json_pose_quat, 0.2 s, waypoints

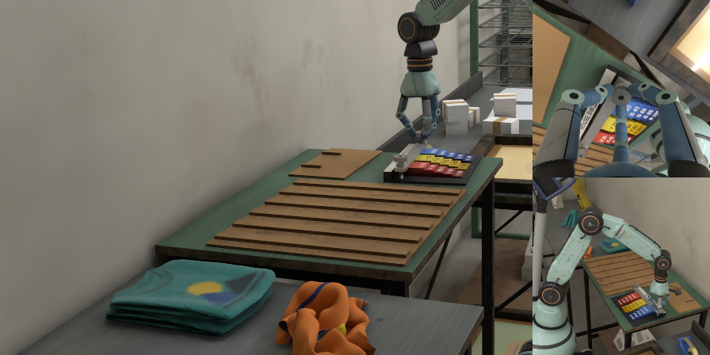R 414 -184 63, -1 0 -100, -100 -7 1, 24, tips 0 -20 146, 17 10 146, -18 10 146. Base. Camera -210 1828 559, 45 -85 -27, -89 -45 -7
{"arm": {"position": [0.414, -0.184, 0.063], "rotation": [0.003, 0.730, -0.683, -0.003], "gripper": 0.024, "thumb": [0.000, -0.020, 0.146], "index": [0.017, 0.010, 0.146], "middle": [-0.018, 0.010, 0.146]}, "base": [0.000, 0.000, 0.000]}

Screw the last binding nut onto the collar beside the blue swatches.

{"arm": {"rotation": [0.002, 0.621, -0.784, -0.004], "gripper": 0.009, "thumb": [0.000, -0.013, 0.143], "index": [0.008, 0.004, 0.142], "middle": [-0.009, 0.004, 0.142]}}
